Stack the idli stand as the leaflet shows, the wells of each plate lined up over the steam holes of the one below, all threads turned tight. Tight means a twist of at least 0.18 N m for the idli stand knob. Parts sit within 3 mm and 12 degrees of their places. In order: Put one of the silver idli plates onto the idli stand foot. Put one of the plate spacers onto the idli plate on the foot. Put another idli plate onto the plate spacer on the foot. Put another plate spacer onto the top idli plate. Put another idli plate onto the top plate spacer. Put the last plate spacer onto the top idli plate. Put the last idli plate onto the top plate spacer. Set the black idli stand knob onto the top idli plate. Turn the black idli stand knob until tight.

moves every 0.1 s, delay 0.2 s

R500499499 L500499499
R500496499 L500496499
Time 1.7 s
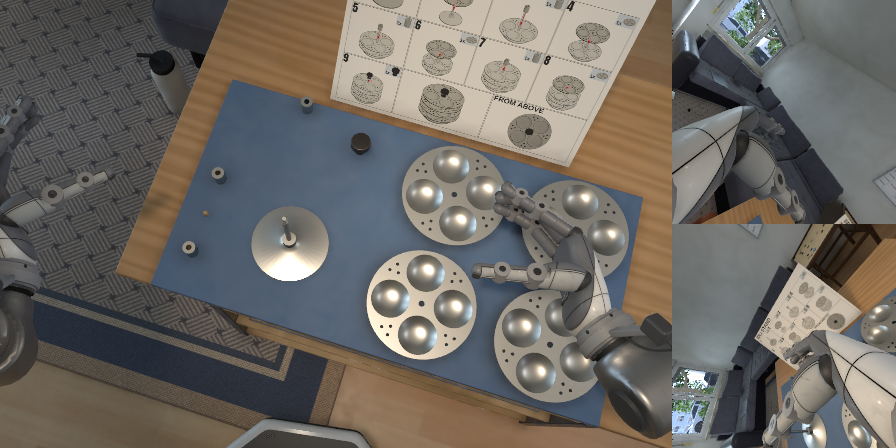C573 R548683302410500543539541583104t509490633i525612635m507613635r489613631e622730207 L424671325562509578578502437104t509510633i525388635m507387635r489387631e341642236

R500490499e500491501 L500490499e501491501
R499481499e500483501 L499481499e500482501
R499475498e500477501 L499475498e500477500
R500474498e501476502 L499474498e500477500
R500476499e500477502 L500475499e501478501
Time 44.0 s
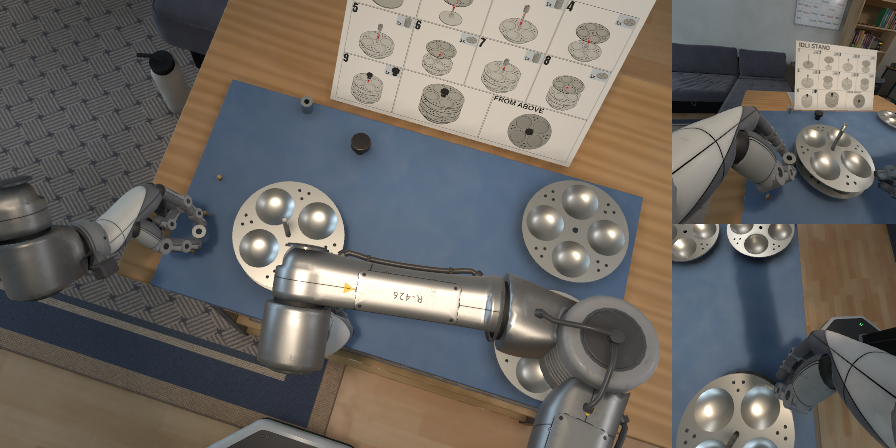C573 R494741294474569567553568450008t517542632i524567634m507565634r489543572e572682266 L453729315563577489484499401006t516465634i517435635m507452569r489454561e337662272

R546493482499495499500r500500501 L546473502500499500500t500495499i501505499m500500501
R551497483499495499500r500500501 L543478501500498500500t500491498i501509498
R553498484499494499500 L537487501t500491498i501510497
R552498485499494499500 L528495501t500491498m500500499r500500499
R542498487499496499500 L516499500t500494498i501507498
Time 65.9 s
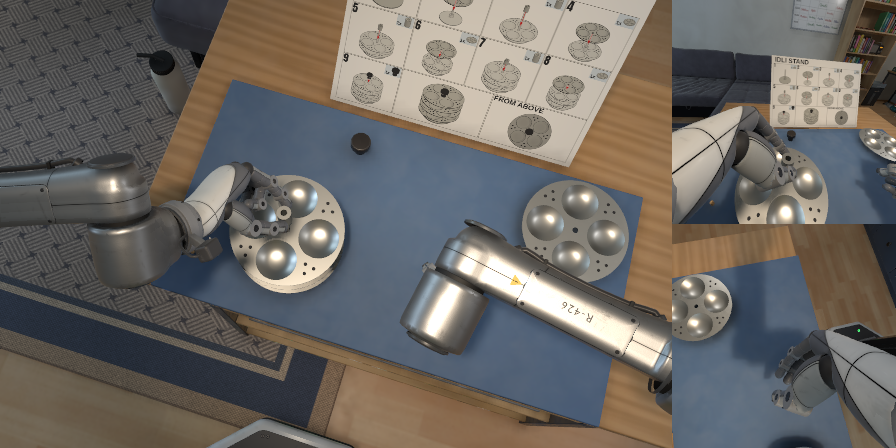C573 R536733297484571569541568439017t516534634i525567635m507567636r489543571e604663241 L483716317564577491487499401007t516466634i517434636m507453578r489456569e360674296

L500505499
L500504499
Lr500500501
hold
hold
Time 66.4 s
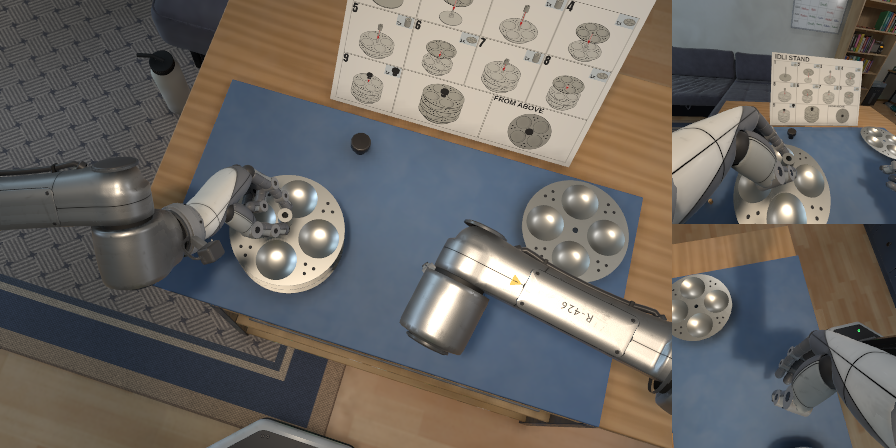C573 R536733297484571569541568440017t516534634i525567635m507567636r489543571e603663241 L483719317564577491487499401007t516467635i517434635m507453578r489456569e360675295

L500508499
L500516499
L500518499
L500516499
L500512499
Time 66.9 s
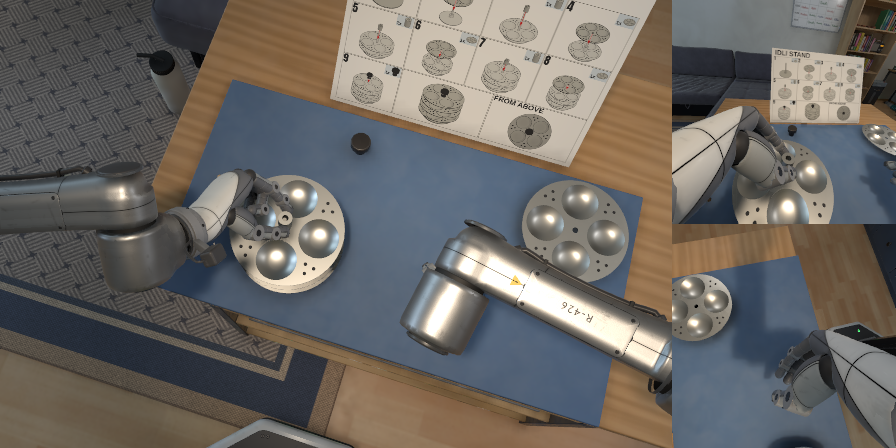C573 R536733297484571569541568440017t516534634i525567635m507567636r489543571e603663241 L483723317564577491487499401007t516466635i517434635m507453578r489456570e360678295

L500508498
L501504498i500501500
hold
hold
hold
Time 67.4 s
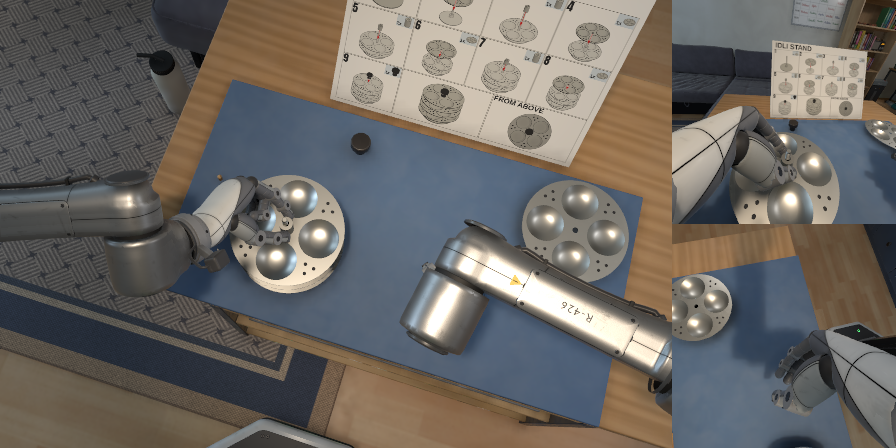C573 R536733297484571569541568439017t516534634i525567635m507567636r489543571e603663241 L483728317564577491487499401007t516466635i517434636m507453578r489456570e360682295

R514500501500496499500t499497500i500503500m500503499 Lt500499500i500501500
R528500503500492499500e516492478 Lt500501500i500501500
R536500503500490499500m500503500e519492472 Li500499500
R537500504500490499500 Lt500501500
R542500505500488499500 Lt500501500i500498500
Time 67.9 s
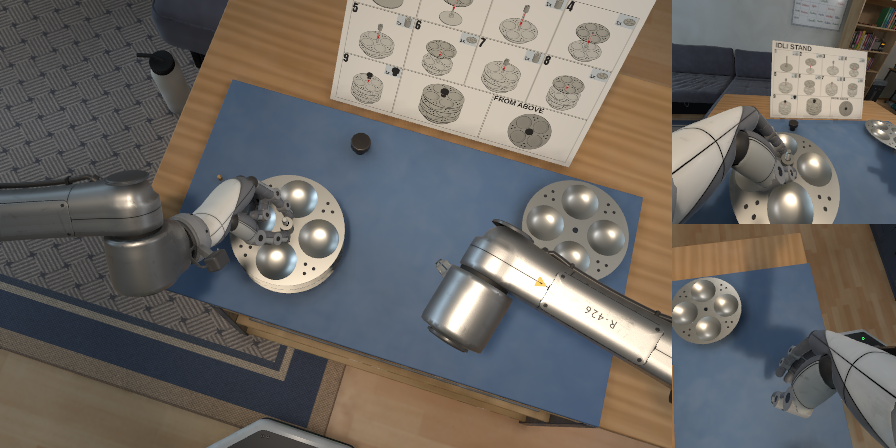C573 R543733299479571567546568443022t515531634i525570635m507570635r489543571e607662237 L483728317564577491487499401008t516467635i517434636m507453578r489456570e360682295

R548500507500486499500 L499497500t500502500i500498500
R552500507500486498500 L499486499t499504500i499495500
R552501507500486498500 L501475499t499506500i499492500m500500501r500500501
R552500507500485498500 L513473497499501500500t499506500i499492500e514486511
R552500507500485498500 L528479496498502501500t499504499m500500501e529493520
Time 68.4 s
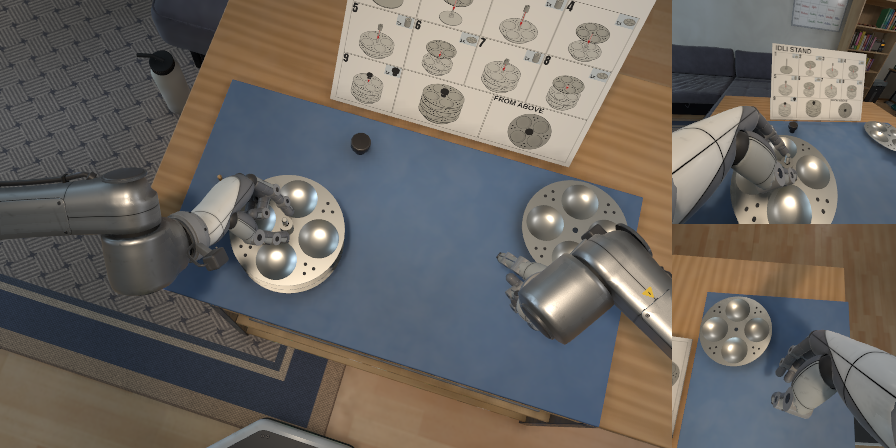C573 R567734302466572560560566455023t515531634i525570635m507570635r489543571e616659219 L483725317564577491487500401013t515471635i516430636m507453578r489456570e360680295

R552501508500485498500 L542492495498502501500e542506525
R552502508500485498500 L549504495497503501500
R551500508500486498500 L552509494497503501500
R550500507500486498500 L551510493497503501500
R550500507500486498500 L551510493498502500500
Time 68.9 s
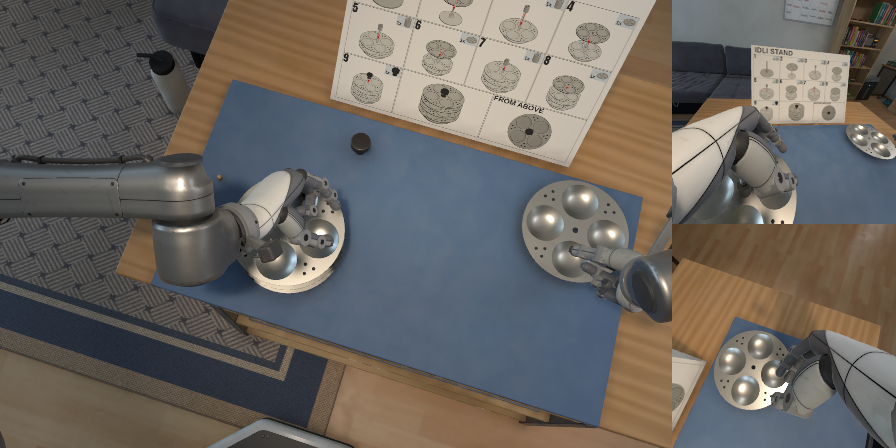C573 R595735306452574547572564473023t515531634i525570635m507570635r489543571e620659208 L502720315562577485483495402021t514476634i516423636m507453580r489456571e376680304

R549500507500486498500 L551510494498502500500
R545503508501486498500 L551510494497503501500
R538507508501488498500 L551510494497503501500
R521513506500493498500 L550510494498503500500
R505517504 L550509494498502500500
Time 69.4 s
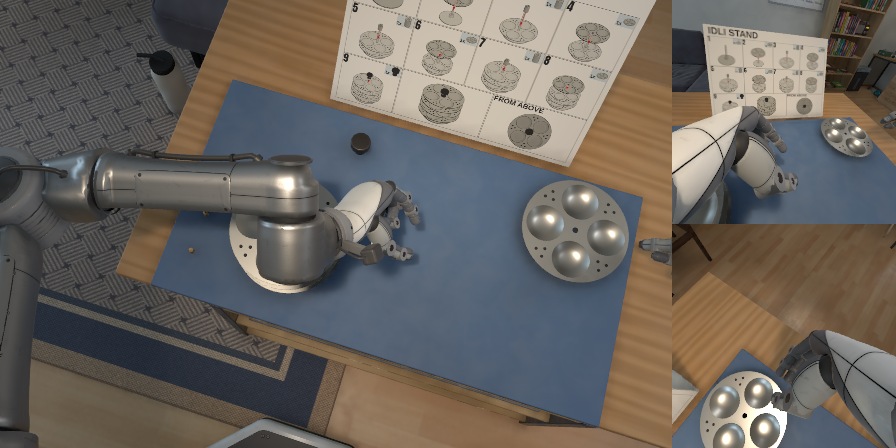C573 R621736310443575533578562493023t515531634i525570635m507570635r489543571e620664208 L530726312559577477478489403021t514476634i516423636m507453580r489456571e405687311

R498512501 L550510494497502500500
L551509494497502500500
L551510494498503500500
L550510494498503500500
L544514496498502500500
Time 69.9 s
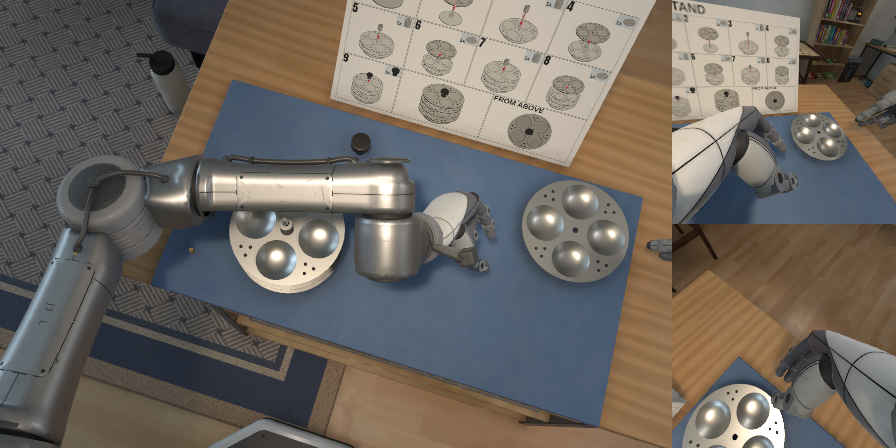C573 R625742311443576531579561495023t515531634i525570635m507570635r489543571e619669211 L559731308556577470473483405021t514476634i516423636m507453580r489456571e433690310

L535517497499501500500
L522520498
L510520499
L501513500500499499500
hold
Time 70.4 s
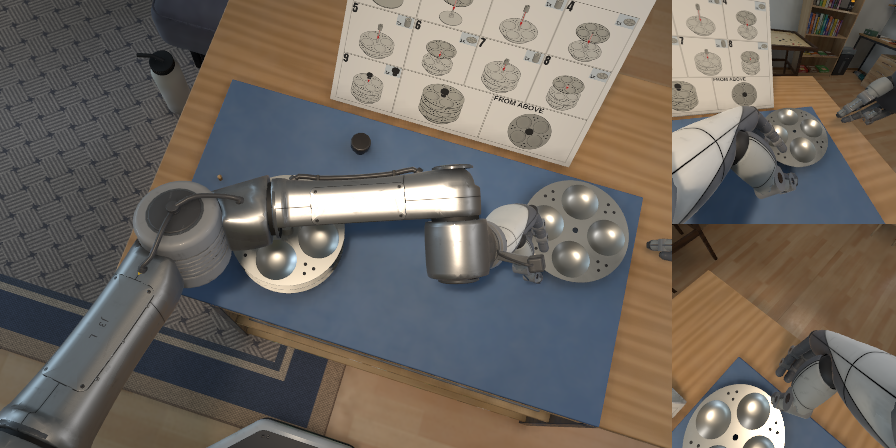C573 R625742311443576531579561495023t515531634i525570635m507570635r489543571e619669211 L578741306554577465469480407021t514476634i516423636m507453580r489456571e454692302

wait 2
L499499499
hold
R497498500 L498499500
L497499500
R497498500
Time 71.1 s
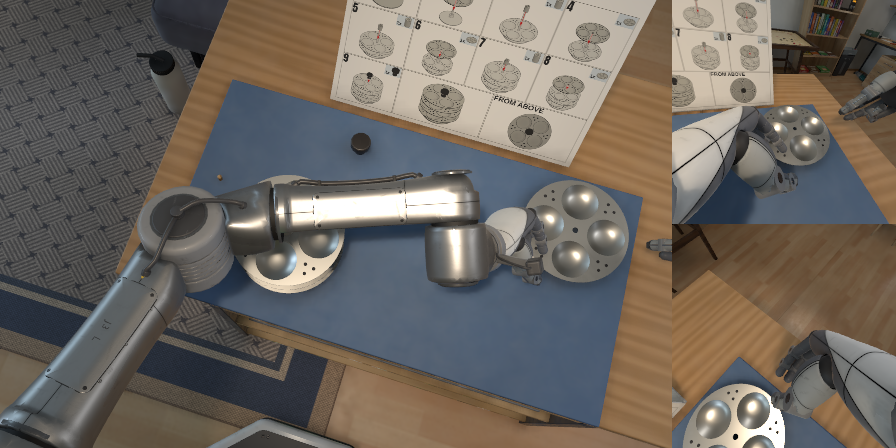C573 R625742311443576531579561495023t515531634i525570635m507570635r489543571e619669211 L578743306555576466470480407021t514476634i516423636m507453580r489456571e455694301

L498499499
hold
hold
R497500500 L499507499
R495502501 L499514499
